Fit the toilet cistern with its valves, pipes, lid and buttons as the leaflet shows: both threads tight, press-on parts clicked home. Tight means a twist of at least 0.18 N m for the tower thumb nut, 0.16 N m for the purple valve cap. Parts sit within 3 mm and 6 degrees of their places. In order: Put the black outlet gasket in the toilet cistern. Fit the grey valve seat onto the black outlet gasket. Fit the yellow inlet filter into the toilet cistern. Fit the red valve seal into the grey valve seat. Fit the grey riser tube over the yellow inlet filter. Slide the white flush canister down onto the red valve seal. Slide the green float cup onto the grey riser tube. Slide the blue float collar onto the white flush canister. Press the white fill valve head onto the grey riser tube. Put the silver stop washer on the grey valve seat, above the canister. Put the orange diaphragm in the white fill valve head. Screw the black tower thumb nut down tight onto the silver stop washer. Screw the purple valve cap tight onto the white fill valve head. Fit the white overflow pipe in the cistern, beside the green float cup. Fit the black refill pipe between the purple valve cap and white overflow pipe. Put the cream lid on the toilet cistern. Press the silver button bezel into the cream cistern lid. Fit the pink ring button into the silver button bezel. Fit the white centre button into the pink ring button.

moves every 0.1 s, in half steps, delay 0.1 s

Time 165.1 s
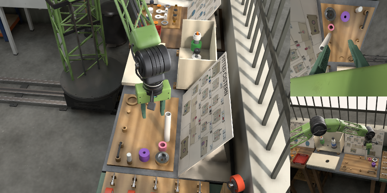C545 R497713431500600500403500477054e457604532

R465564430499466498500
R474576446497470499500
R483584468498482501500
R494582485498492501500
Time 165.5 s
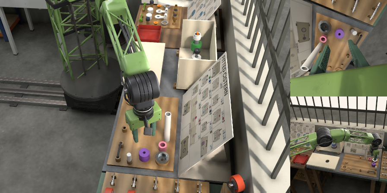C545 R490727418500600500411500455054e452628522

R500564496
R500546500
R500522500
hold
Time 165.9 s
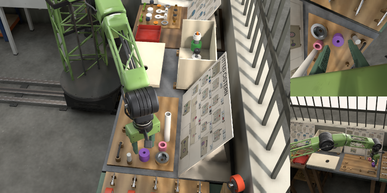C545 R489740417500600500412500453054e452640520

hold
R501500502
hold
R500504500
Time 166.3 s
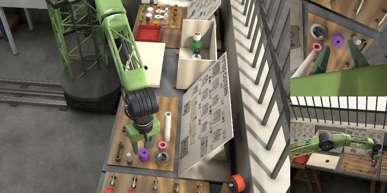C545 R489740417500600500412500453054e452640520

R500518500
R501536502
R503546501
R502546499
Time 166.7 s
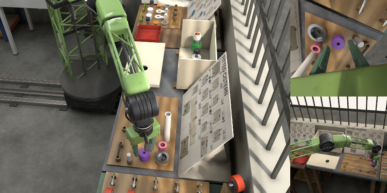C545 R489745417500600500412500453054e452643520

R500538500
R498528501
R500512500
R500504500
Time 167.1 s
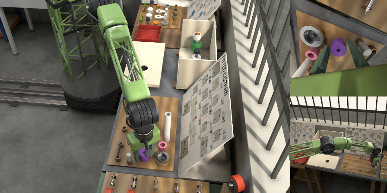C545 R489752417500600500412500453054e453649519

hold
R500500500500500500480
hold
hold
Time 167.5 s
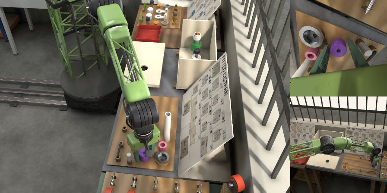C545 R489753417500600500412500453049e453649519

hold
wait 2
R500500500500500500494
hold
hold
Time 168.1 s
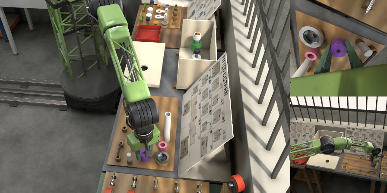C545 R489753417500600500412500453039e453650519

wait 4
R500502500
hold
hold
R500476500
R500448500
R500416500
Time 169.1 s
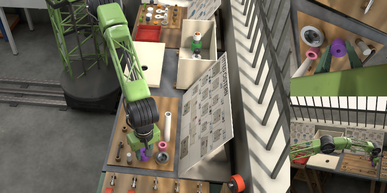C545 R489750417500600500412500453038e453648519

R501404502
R504398507502498499500
R507398517502494499500
R515410537500486500500
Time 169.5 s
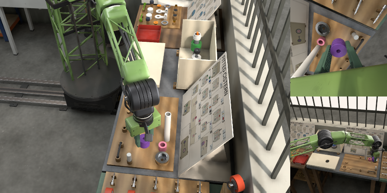C545 R490729418501600500412500452038e452633521

R523422560501480502500
R532440578501476502500
R538458589500472500500
R540470597502470499500
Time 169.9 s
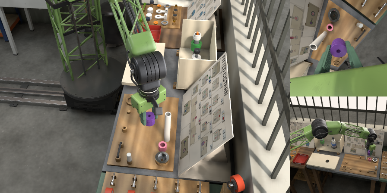C545 R496714432500600500421500439038e455609529

R538476598502472499500
R540486597501470502500
R540486598501468502500
R541484600502468499500
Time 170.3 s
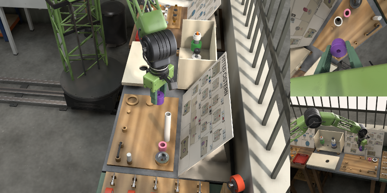C545 R504709453500600499437500422038e461588541

R540484598502468499500
R540486598500466500500
R540486598501466502500
R540484598501464502500
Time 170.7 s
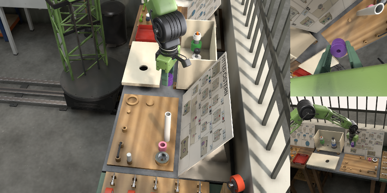C545 R513706475500600499459499409038e467574553

R542484598502464499500
R540486598502466499500
R540486597500466500500
R540486598500464500500
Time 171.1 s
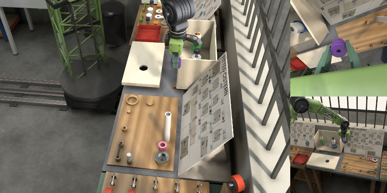C545 R522703496500600500484500401038e473563565

R540484598503466501500
R540486598503466501500
R540486598500466500500
R540486598500466500500
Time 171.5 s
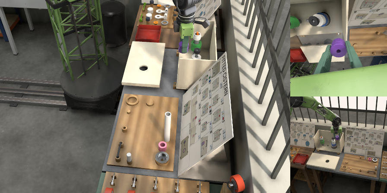C545 R531700517500600500511500401038e479555577

R540486598500468500500
R540488597500468500500
R540486598502468499500
R540490598502470499500
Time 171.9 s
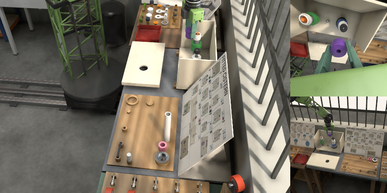C545 R540697539500600499535499406038e485548591

R540498597501472502500
R539512595501474502500
R536530585500476500500
R527548565502480499500
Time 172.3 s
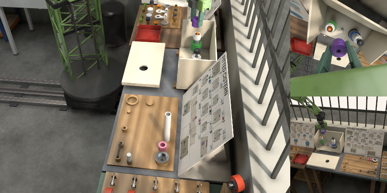C545 R549698560500600500554500416038e492544603

R518558543502484499500
R508556520500490500500
R502544508
R501522502
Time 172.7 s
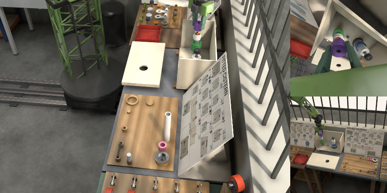C545 R552710568500600500562500422038e500550605

hold
R500500500
hold
R500502500
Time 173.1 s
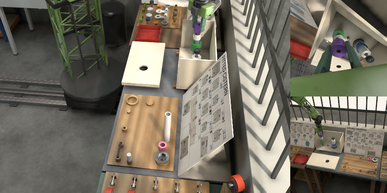C545 R552712568500600500562500421038e501551605

R500510500
R500520500
R500522500
R500516500
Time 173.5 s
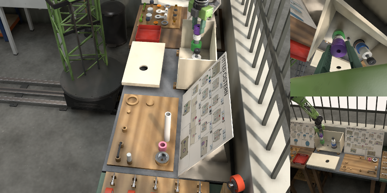C545 R552715568500600500562500421038e502553604

R500512500
R500512500
R500508500
hold
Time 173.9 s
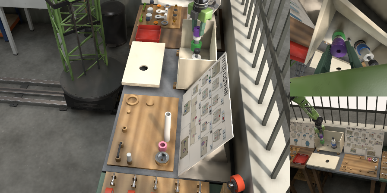C545 R552717568500600500562500421038e504555603

hold
R500506500500534500500
R500506500500568500500
R500506500500580500500
R500506500500582500500
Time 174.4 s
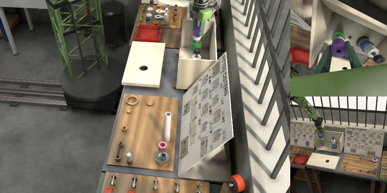C545 R552717568500600500541500409038e504555603

R500506500500582500500
R500506500502582499500
R500506500502582499500
R500506500500584500500
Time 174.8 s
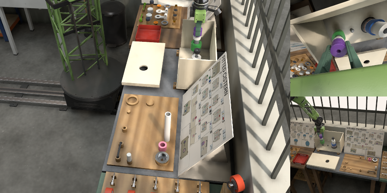C545 R552717568500600500482500402038e503555603

R500506500500584500500
R500504500500582500500
R500504500500582500500
R500504500500582500500
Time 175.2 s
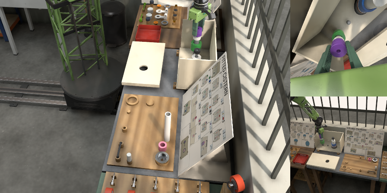C545 R552717568500600500428500430038e504555603

R500504500502582499500
R500504500502582499500
R500504500500582500500
R500504500500582500500
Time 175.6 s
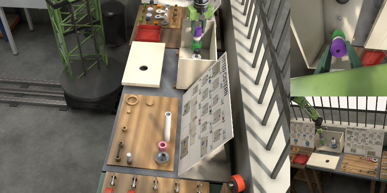C545 R552717568500600500401500484038e504555603

R500504500502582499500
R500504500500582500500
R500504500500582500500
R500504500500582500500
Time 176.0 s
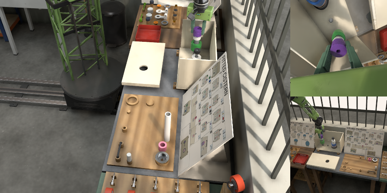C545 R552717568500600500410500543038e504555603

R500504500500584500500
R500504500500584500500
R500504500502582499500
R500504500502582499500
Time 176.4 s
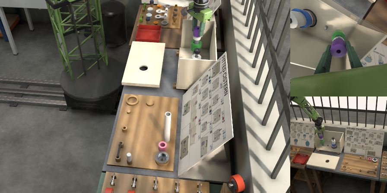C545 R552717568500600500452500588038e504555603

R500504500500582500500
R500504500500582500500
R500504500500582500500
R500504500500564500500
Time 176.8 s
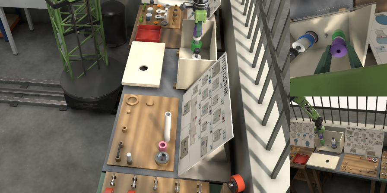C545 R552717568501600500510500599038e504555603

R500502500500532500500
hold
hold
R500504500500500500510
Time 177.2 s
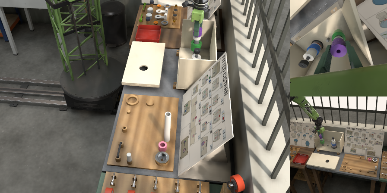C545 R552717568501600500538500592038e504555603

hold
R500502500
hold
R500498500500496500500
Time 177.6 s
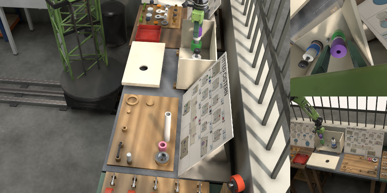C545 R552718568500600500538500592048e504555603

R500500500500466500500
R500500500500434500500
R500500500500420500500
R500500500500418500500
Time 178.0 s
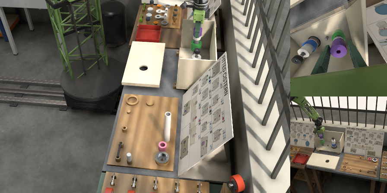C545 R552718568501600500514500599048e504555603

R500500500500418500500
R500500500500418500500
R500502500500418500500
R500502500500418500500
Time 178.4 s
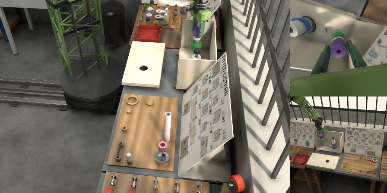C545 R552718568501600500454500589048e504555603

R500500500500418500500
R499500498500418500500
R500500500498418501500
R500500500498418501500
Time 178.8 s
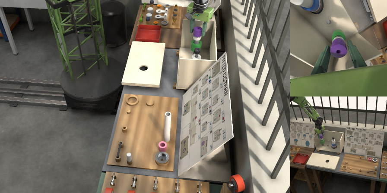C545 R552718568501600500411500545048e504555603

R500500500500418500500
R499500498500418500500
R500500500500418500500
R501500502500418500500
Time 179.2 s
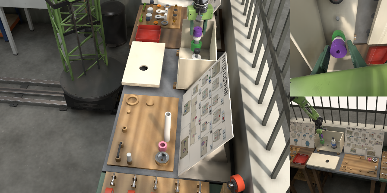C545 R552718568500600500401500485048e504555603

R500500500500418500500
R500500500500418500500
R500500500500420500500
R500500500500420500500
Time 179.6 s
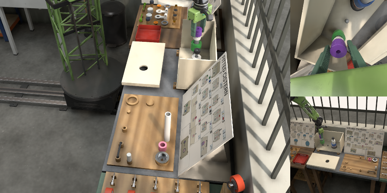C545 R552718568500600500428500430048e504555603

R500500500500418500500
R500500500500418500500
R500500500500418500500
R500500500500418500500
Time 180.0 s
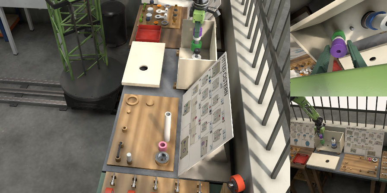C545 R552718568500600500482500402048e504555603

R500500500500418500500
R500500500500418500500
R500500500499418498500
R500500500499418498500
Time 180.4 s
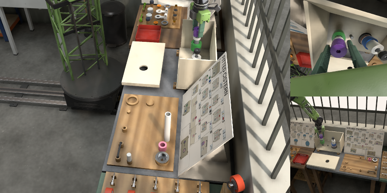C545 R552718568500600501542500409048e504555603

R500500500498418501500
R500500500498418501500
R500500500500418500500
R500500500500418500500
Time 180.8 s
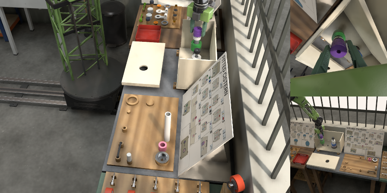C545 R552718568500600500587500451048e504555603

R500500500500418500500
R500500500500428500500
R499500498500460500500
R500500500500488500500
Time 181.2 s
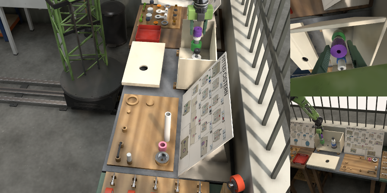C545 R552718568500600500600500508048e504555603

hold
hold
R500500500500500500485
hold
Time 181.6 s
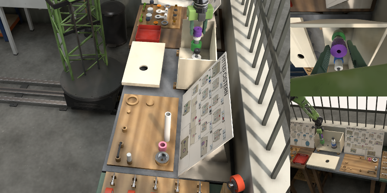C545 R552718568500600500599500513048e504555603

hold
hold
hold
R500500500500500500494
R500500500500510500500
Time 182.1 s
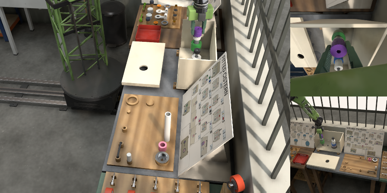C545 R552718568500600500599500514039e504555603

R500500500500542500500
R500500500500570500500
R500500500500580500500
R500500500500582500500
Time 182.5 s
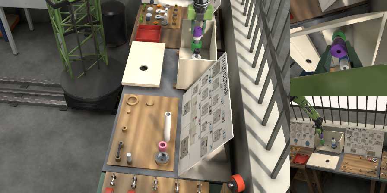C545 R552718568500600500599500485039e504555603

R500500500500582500500
R500500500500582500500
R500500500500582500500
R500500500500582500500
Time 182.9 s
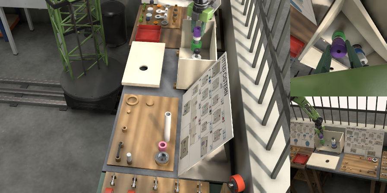C545 R552718568500600500572500431039e504555603

R500500500500582500500
R500500500500582500500
R500500500500582500500
R500500500502582499500
